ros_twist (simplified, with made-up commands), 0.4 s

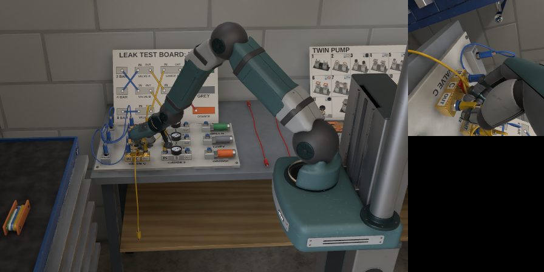R 520 -441 872, -8 -51 -86, 99 -14 0, 7, tips 15 32 124, 25 55 126, 7 54 126. Base. Camera 408 1036 1797, -6 -85 -52, -100 6 0

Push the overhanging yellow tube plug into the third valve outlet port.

twist: {linear: {x: -0.003, y: -0.002, z: -0.002}, angular: {x: 0.00, y: 0.00, z: 0.00}}
gripper: {position: 0.000}
thumb: {thumb_x: 0.000, thumb_y: 0.005, thumb_z: -0.003}
index: {index_x: 0.000, index_y: 0.000, index_z: 0.000}
middle: {middle_x: -0.001, middle_y: -0.003, middle_z: -0.001}
cmd_vel: {linear: {x: 0.000, y: 0.000}, angular: {z: 0.000}}
